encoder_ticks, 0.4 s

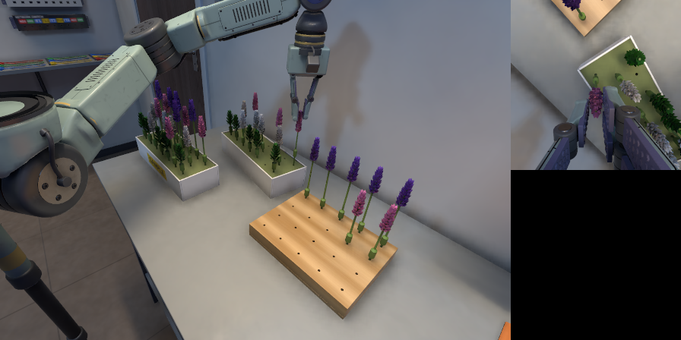R joints -40 109 75 83 72 107 82, 761 -38 224, 0 0 -100, -78 63 0, 13. Torso joints 613. Base. Camera 297 -447 461, 51 64 -56, 79 -61 2
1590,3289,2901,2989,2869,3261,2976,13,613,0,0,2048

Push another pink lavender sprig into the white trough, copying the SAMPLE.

1583,3271,2912,3012,2881,3243,2969,11,613,0,0,2048
